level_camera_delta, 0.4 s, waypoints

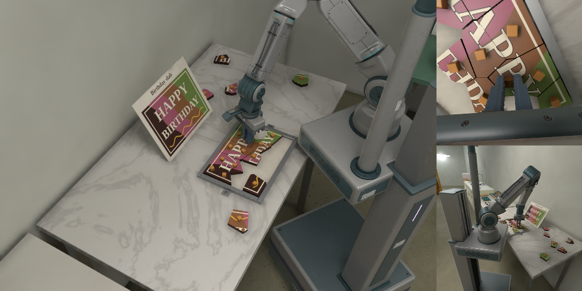R 98 1091 1052, -1 100 0, -57 0 82, 12. Base. Camera 1124, 0 73 68, 100 0 0

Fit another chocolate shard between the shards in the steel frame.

R500500500500499500507
